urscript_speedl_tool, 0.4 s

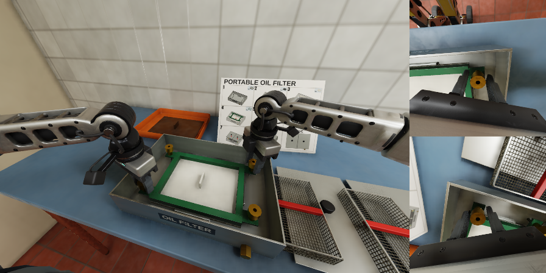R 160 340 315, 0 100 0, 26 0 -97, 39. L -175 340 239, 0 100 0, -85 0 53, 39. Base. Head 19 36. Camera 402, 0 58 81, 100 0 0

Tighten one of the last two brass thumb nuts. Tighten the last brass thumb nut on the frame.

speedl(in_tool([0.000, 0.000, 0.000, 0.00, 0.00, -2.18]), a=5) # right
rq_move(164) # right
speedl(in_tool([0.000, 0.000, 0.001, 0.00, 0.01, -2.08]), a=5) # left
rq_move(164) # left
set_base([0.000, 0.000, 0.000])
set_head([0.00, 0.00])
